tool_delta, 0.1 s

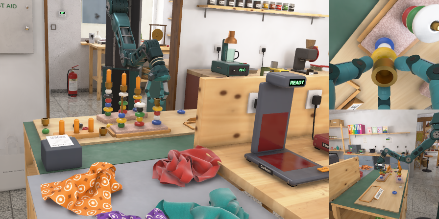R -6 371 1560, 1 100 0, -63 0 78, 35, tips 0 -26 153, 22 13 153, -23 13 152. Base. Camera 525, 2 26 97, 100 -6 0

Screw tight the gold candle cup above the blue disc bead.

R500500500500500500503t500499500i501501500m498500500 B500500500
